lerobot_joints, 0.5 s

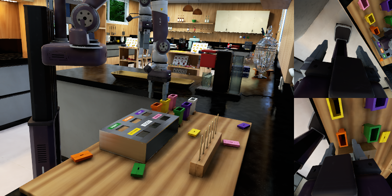R joints 2 33 30 109 -2 8 -51, 373 -204 131, 0 0 -100, 77 -64 0, 56. L joints -28 13 5 120 0 42 28, 349 39 337, 0 0 -100, 0 -100 0, 94. Torso joints 941. Base. Camera 93 -1193 404, 22 94 -27, 98 -21 6
{"right_j1.pos": 2.5, "right_j2.pos": 32.9, "right_j3.pos": 30.2, "right_j4.pos": 109.5, "right_j5.pos": -1.8, "right_j6.pos": 7.6, "right_j7.pos": -50.7, "right_grip.pos": 60, "left_j1.pos": -27.5, "left_j2.pos": 12.9, "left_j3.pos": 5.0, "left_j4.pos": 120.4, "left_j5.pos": -0.1, "left_j6.pos": 41.8, "left_j7.pos": 27.6, "left_grip.pos": 100, "t1.pos": 941.3, "forward.pos": 0.0, "left.pos": 0.0, "turn_left.pos": 0.0}

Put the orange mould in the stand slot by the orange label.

{"right_j1.pos": 2.3, "right_j2.pos": 35.5, "right_j3.pos": 31.5, "right_j4.pos": 107.9, "right_j5.pos": -2.5, "right_j6.pos": 5.3, "right_j7.pos": -49.8, "right_grip.pos": 60, "left_j1.pos": -27.5, "left_j2.pos": 12.9, "left_j3.pos": 5.0, "left_j4.pos": 120.3, "left_j5.pos": -0.1, "left_j6.pos": 41.8, "left_j7.pos": 27.6, "left_grip.pos": 100, "t1.pos": 941.2, "forward.pos": 0.1, "left.pos": 0.0, "turn_left.pos": 0.0}
